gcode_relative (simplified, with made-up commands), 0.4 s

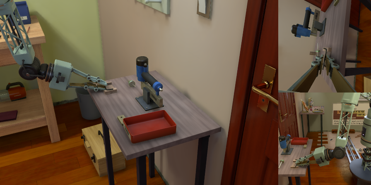R 825 552 28, 91 -15 -39, -40 0 -92, 11. Base. Camera 538 -681 672, 32 81 -48, 92 -38 -3

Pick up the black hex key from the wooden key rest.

G91 G1 X0.7 Y-1.7 Z-1.3 A2.5 B0.0 C0.8 S11.0
